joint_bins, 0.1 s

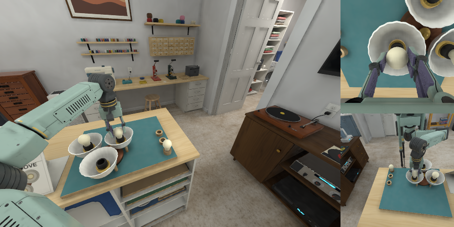R joints -56 106 77 91 73 103 139, 740 70 146, -1 0 -100, -4 100 0, 45. Torso joints 618. Base. Camera 240 -31 529, 79 -29 -54, -34 -94 0

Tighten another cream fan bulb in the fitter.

128 128 128 128 128 128 128 87 128 128 128 128
